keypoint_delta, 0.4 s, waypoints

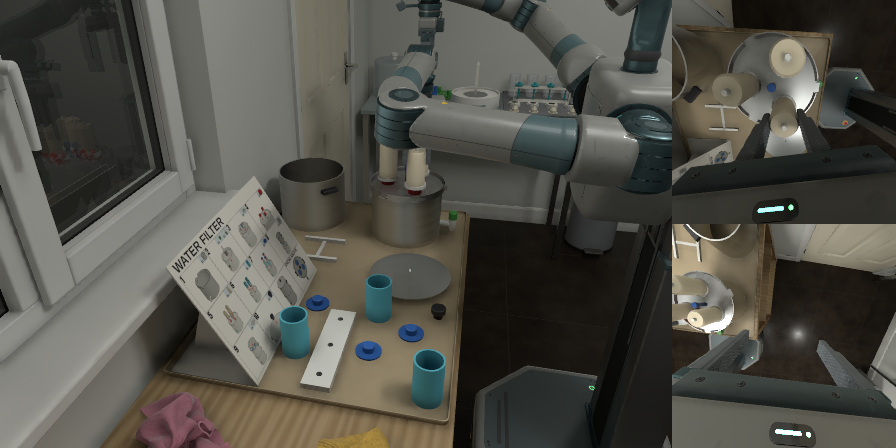R 268 386 1659, 0 100 0, 25 0 97, 128. L 199 534 1324, 0 100 0, 100 0 -6, 49. Base. Camera 790, -1 48 88, 100 3 0

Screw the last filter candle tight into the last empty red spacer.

R500500500500500500500500500 L500500500511500501489500498 B500500500
